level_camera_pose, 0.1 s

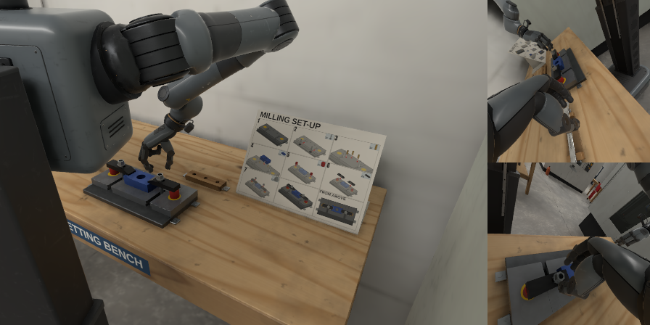R -257 499 861, 1 100 0, -98 1 -21, 35, tips 17 21 123, 26 72 124, 6 72 124, -13 40 66. L -670 499 1026, 1 100 0, -93 1 36, 35, tips 17 -21 124, 26 -72 125, 6 -73 124, -13 -40 67. Base. Camera 637, 1 49 87, 100 -2 0
R436625465501600500402501479035t500500500i500500500m500500500r500500500 L333625506501600500407501536035t500500500i500500500m500500500r500500500 B500500500

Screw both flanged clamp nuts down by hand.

Ri500499500m500501500 Lt500499500i500501500r500500499
